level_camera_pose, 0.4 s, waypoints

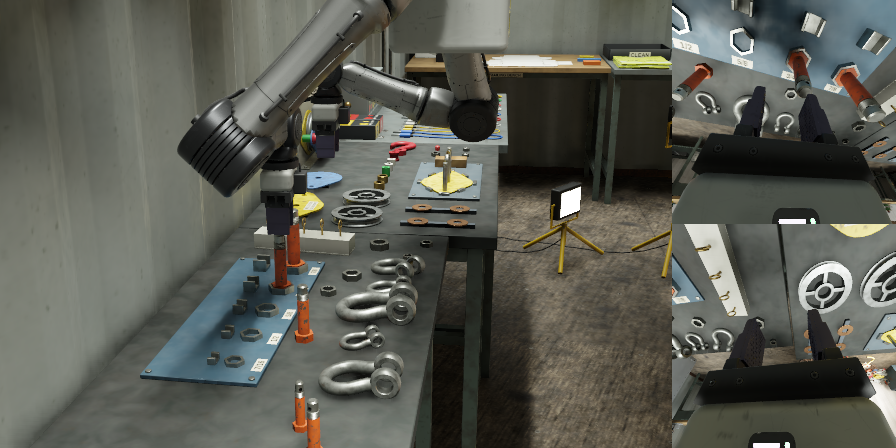R -25 407 1809, 0 100 0, 14 0 99, 54. L -106 450 1415, -1 100 0, 7 0 100, 44. Base. Camera 597, -1 31 95, 100 2 0
R494602702500600500514500599054 L473613604499600500507500600044 B500500500

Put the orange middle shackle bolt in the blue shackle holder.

L484616564500600500520500598053
